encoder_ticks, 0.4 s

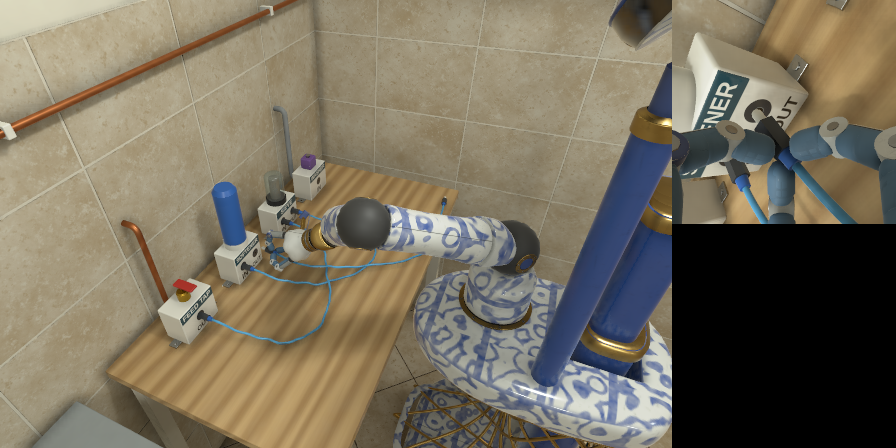R joints -43 64 -53 117 158 48 61, 663 1 62, 83 1 -56, -56 1 -83, 12, tips 0 -15 131, 14 5 132, -11 5 132. Torso joints 531. Camera 81 756 907, 35 -70 -63, -91 -42 -3
1557,2776,1444,3384,3840,2594,2744,12,0,-15,131,14,5,132,-11,5,132,531

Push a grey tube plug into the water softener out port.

1557,2780,1446,3378,3843,2590,2744,0,0,-15,130,8,3,128,-7,3,129,531
